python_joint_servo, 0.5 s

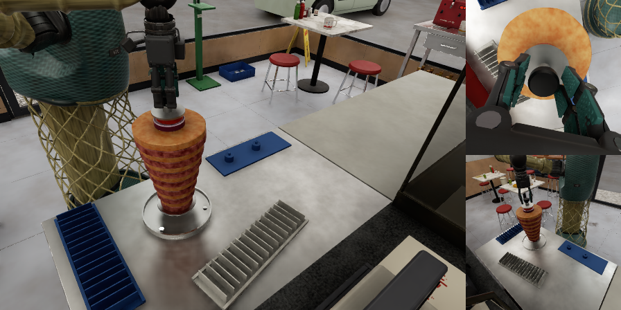R joints 129 58 62 108 -69 -90 -163, 678 -332 413, 0 0 -100, -47 88 0, 48. Torso joints 686. Camera 1090 -872 744, -31 73 -60, 90 42 5
arm.servo_j([2.254, 1.017, 1.084, 1.888, -1.211, -1.575, -2.850])
arm.gripper.move(0.048)
torso.move(0.686)

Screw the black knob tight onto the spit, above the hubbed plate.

arm.servo_j([2.246, 1.019, 1.093, 1.887, -1.214, -1.579, -2.916])
arm.gripper.move(0.032)
